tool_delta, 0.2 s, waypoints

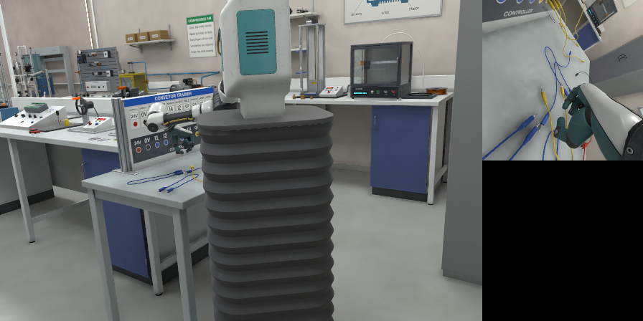R -266 393 1721, 19 97 -14, 62 -1 78, 8, tips 17 30 107, 18 63 108, 7 44 75, -10 40 66, -21 39 60. Base. Camera 1256, -1 25 97, 100 6 0

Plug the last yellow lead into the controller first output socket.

R502509502498511519499t501500500i500500500m500500500r500500500l500500500 B500500500
